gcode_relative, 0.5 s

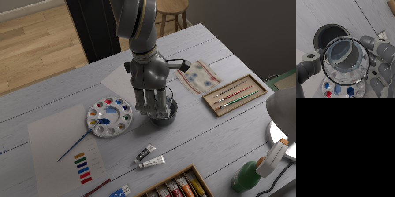R 658 -5 157, 15 14 -98, 77 -64 3, 64, tips 0 -45 176, 30 32 178, 0 43 178, -30 33 178. Camera 965 -186 692, -51 24 -83, 46 89 -2

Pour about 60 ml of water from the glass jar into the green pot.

G91 G1 X-45.5 Y-33.4 Z3.9 A-1.9 B3.2 C10.6 S49.4
